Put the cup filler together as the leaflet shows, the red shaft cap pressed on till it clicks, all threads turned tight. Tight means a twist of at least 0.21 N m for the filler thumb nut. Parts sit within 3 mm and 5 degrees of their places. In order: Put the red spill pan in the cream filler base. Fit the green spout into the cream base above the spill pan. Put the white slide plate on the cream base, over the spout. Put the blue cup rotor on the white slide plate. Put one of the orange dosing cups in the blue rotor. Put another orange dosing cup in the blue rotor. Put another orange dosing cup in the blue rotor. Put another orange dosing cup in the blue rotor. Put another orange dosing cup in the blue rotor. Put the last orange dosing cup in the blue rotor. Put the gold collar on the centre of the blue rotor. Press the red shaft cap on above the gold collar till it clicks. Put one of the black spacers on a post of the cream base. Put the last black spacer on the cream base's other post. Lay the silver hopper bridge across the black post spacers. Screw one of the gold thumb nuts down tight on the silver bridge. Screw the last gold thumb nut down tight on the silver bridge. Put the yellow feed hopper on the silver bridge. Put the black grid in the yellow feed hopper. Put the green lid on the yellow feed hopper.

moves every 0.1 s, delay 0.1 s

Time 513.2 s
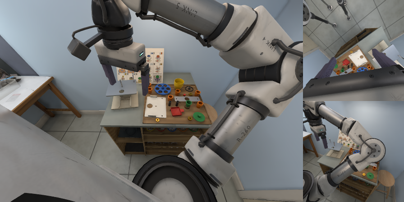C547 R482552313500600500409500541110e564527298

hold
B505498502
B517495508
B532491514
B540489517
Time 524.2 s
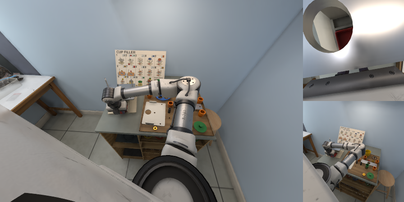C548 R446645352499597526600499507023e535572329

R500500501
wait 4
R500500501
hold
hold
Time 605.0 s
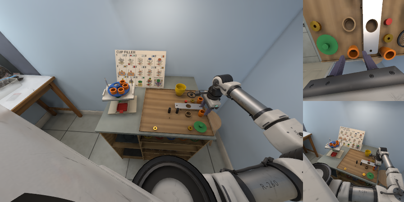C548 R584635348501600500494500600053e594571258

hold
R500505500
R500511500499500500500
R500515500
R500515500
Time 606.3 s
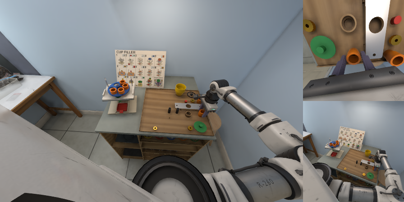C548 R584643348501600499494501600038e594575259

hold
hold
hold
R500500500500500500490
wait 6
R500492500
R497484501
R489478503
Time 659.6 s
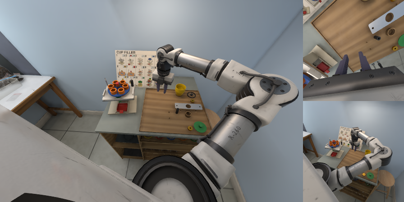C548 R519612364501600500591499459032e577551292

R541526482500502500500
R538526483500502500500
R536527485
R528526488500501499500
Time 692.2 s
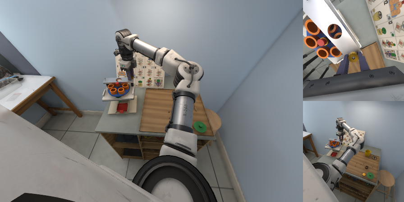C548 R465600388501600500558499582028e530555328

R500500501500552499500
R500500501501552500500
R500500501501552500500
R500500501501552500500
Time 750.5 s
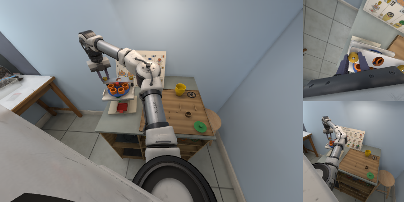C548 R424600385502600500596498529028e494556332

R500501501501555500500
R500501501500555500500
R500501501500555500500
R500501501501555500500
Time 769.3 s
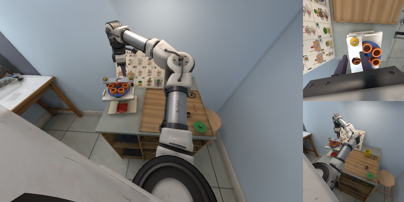C548 R464593390501600500521500402042e527548327

R553508506500499500540
R553508506500499499536
R552509506500498499500
R552510506500498500500
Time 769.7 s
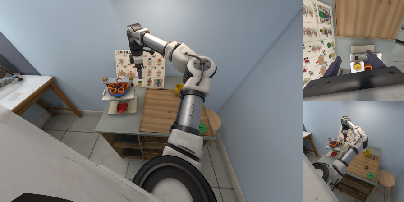C548 R484596392502600500523500403091e542550322

R552511506
R552512506500498500500
R552512507
R552512507500498500500
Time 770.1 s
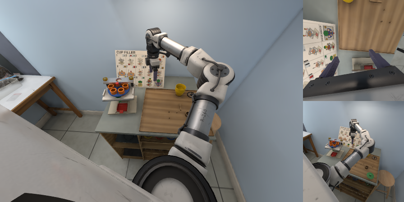C548 R509601395501600500526500403092e553553317

R552514506
R551515506500498500500
R551516506
R550517506500498499500
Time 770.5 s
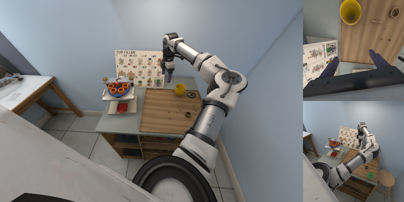C548 R529607397501600500529500404092e561557312

R548519506
R545521506500498500500
R539523505
R530523503
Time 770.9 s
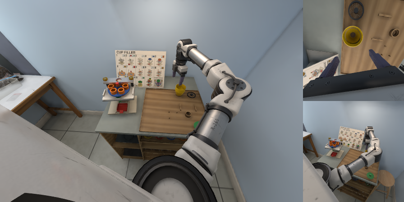C548 R551616399501600499531499405092e564563311

R518522502500499499500
R508518501
R501513501
R500506500
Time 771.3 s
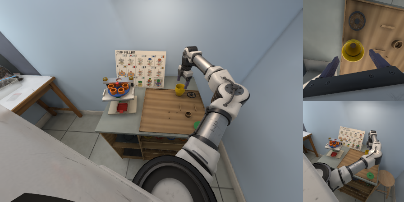C548 R556624400501600499532499405092e565567311

hold
R500500500
hold
hold
hold
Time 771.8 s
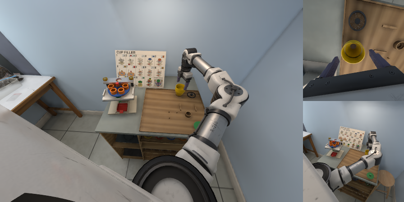C548 R556625400502600499532499405092e565567311

R499507500
R499514500501500501500
R500519500
R501519500
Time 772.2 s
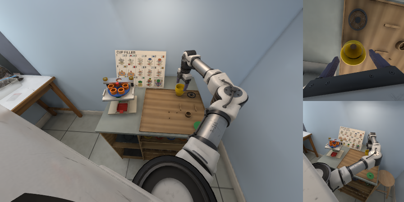C548 R556630400501600500532500405092e566569310

R500515500
R500510500
R500505500
hold
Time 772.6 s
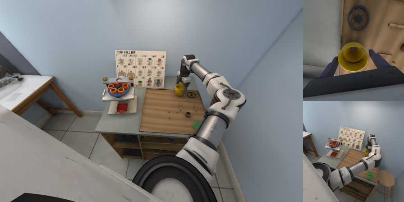C548 R556634400501600500532500405092e566572310

hold
R500500500500500500477
hold
hold
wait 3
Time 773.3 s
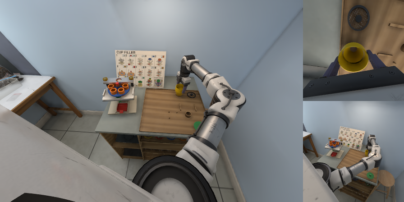C548 R555635400501600500532500405078e566572310

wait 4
R500493500
R500484500
R498475499
R493470499
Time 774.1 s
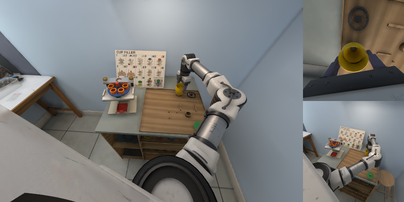C548 R555629400501600500532500405077e566569310

R484466498500499500500e497486500
R474465497499498500500
R465465495
R460467494500499500500
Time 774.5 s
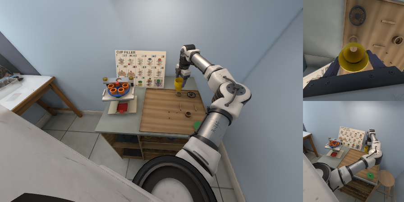C548 R545614398501600500533499406077e564562311

R457469494500498500500
R457471495500498500500
R455473495500498500500
R454474494
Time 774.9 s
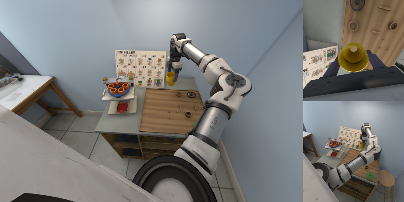C548 R527601396501600500536500407077e559554313

R454475494500498500500
R454476494
R453478495500499501500
R452479495500498501500
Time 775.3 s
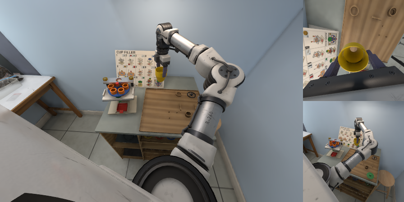C548 R507591394501600501538500407077e550549317

R452480494500498500500
R451480494500498500500
R451482494
R451483494500499500500
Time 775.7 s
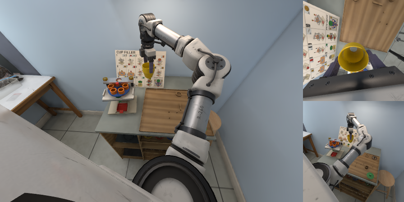C548 R486583392501600501540500408077e538544321

R450485494500498500500
R449486494
R449489494500498500500
R450492493
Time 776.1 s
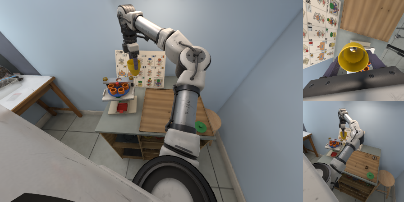C548 R464577389501600500542500409077e523541325

R453497494501499500500
R459503495501499500500
R469511496
R480517497500499501500
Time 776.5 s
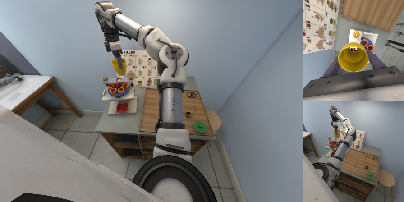C548 R448577387501600501544501410077e510542327

R491516499
R497512500
R500507500
hold
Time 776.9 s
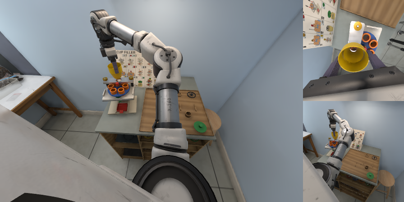C548 R444583386501600501544501410077e510544328

hold
hold
R500501500
R500503500
R500505500500500499500
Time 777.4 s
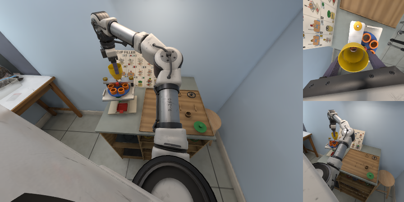C548 R444584386501600501544501410077e511544328

R500504500
R500503499
R500503500e502505502
R500504500
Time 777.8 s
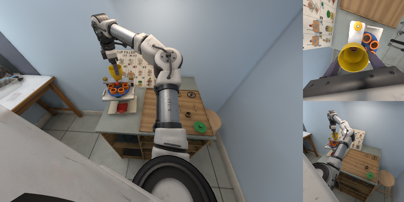C548 R444586386502600501544501410077e511545329

R500506500
R500506500
R500505500
R500503500
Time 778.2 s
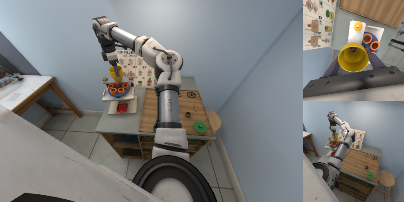C548 R444588386501600501544501410077e511547329

hold
hold
R500500500500500500511
hold
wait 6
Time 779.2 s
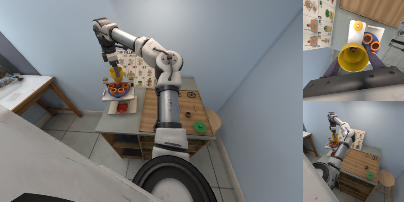C548 R444589386501600501544500410083e511547329

hold
hold
hold
R500492500
R501482500
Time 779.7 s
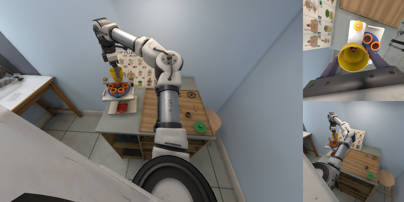C548 R444587386501600501544500410088e511547329

R507475500
R516474501
R531484503500501500500
R546497505
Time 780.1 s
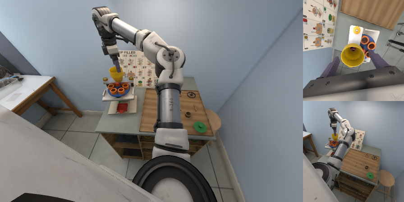C548 R454578387502600501543501410088e514542327

R554507506500501500500
R555511505499502500460
R554513505499502500460
R553515505500501500460
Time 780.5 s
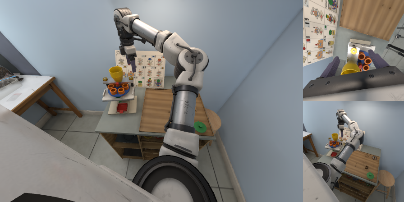C548 R474582389501600501542500409088e532544324

R553517505500501500500
R553518505500501500460
R553518505500502500464
R552519504
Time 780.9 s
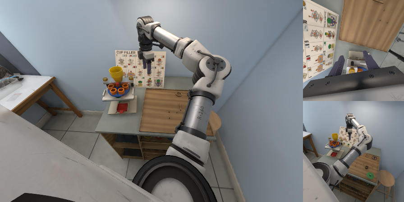C548 R500591391501600501540500408048e547548318

R552520504
R552520505500501500500
R551521505499502500500
R551522505
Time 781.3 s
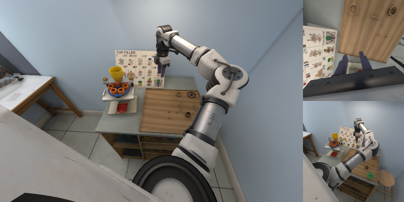C548 R522600393501600500538499408036e558552313

R551523505500502500500
R551523505
R550524505
R550525504500501499500
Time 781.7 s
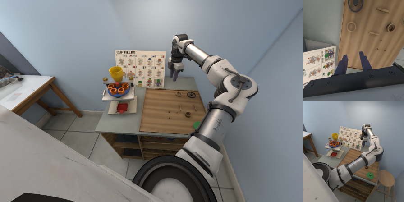C548 R541609395500600500537499407036e565558309

R549526504500502499500
R549527505500502500500
R548528505
R547530505500501500500
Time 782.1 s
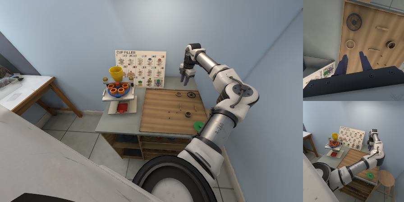C548 R562620396500600499535499406036e569565307

R543532504500502499500
R539533504
R531533504501501499500
R522531503
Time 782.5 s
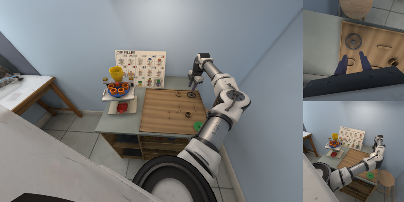C548 R579634398501600499533499406036e568573309

R512525501
R504519500500501500500
R500511501
R499505501
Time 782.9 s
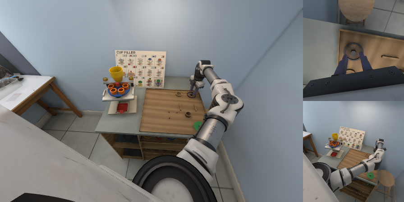C548 R582643398500600499532499405036e567578310

hold
hold
R500503499
R499507498
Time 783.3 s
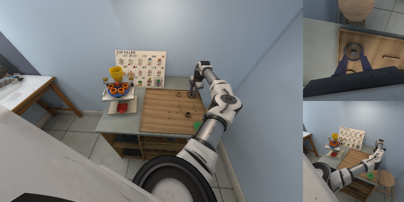C548 R581644398501600499532499405036e568578310

R499510499
R500510500
R500508500
R500505500
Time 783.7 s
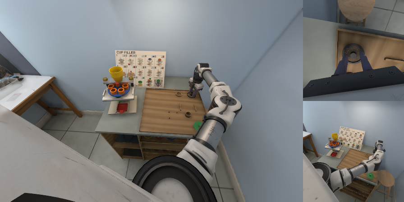C548 R581647398501600499532499405036e568580310

R500502500
hold
R500500500500500500475
hold
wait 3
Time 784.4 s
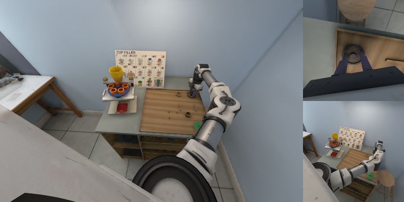C548 R581648398501600499532499405023e568580310

hold
hold
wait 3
R500493500
R499485500
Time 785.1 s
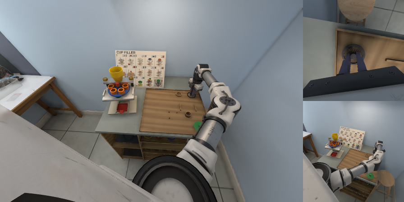C548 R581648398501600499532499405018e568580310

R493477499500499500500
R485473498
R476468497500499500500
R469467496500499500500
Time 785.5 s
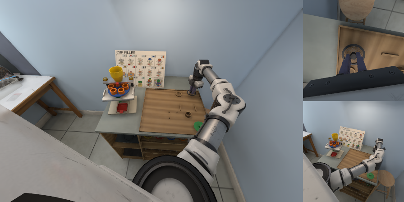C548 R577638397501600499533499406018e569573308

R463467496500499500500e502485497
R459468496499499500500
R456469496499498500500
R455470496
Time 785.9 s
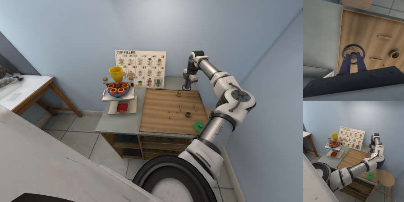C548 R558622396502600499535499406018e569566307

R455472496500499501500
R454473496500499501500
R454474496500498500500
R454474496
